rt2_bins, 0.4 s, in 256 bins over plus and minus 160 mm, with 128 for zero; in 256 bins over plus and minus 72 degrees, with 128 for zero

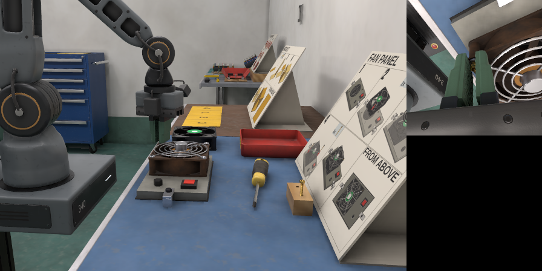R 335 55 71, 0 0 -100, 97 -26 0, 8. Base. Camera 503 -768 288, -8 97 -25, 100 9 1

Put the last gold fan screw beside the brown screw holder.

0 128 128 128 128 128 153 240 128 128 128
